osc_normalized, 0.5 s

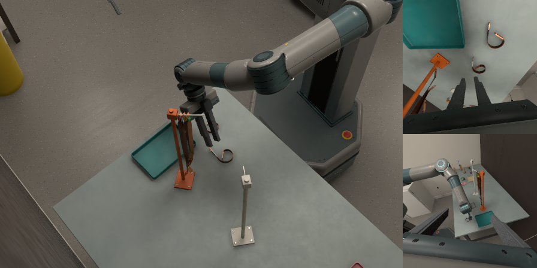R 652 -191 1304, -1 79 -61, 94 -20 -27, 128. L 631 144 899, 7 59 -80, -96 -16 -21, 26. Camera 1094 870 2474, -25 -43 -87, -82 57 -5

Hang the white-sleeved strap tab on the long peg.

[0.000, 0.000, 0.000, 0.000, 0.000, 0.000, -1.00, 0.001, -0.003, -0.202, 0.073, 0.231, -0.113, 0.60]
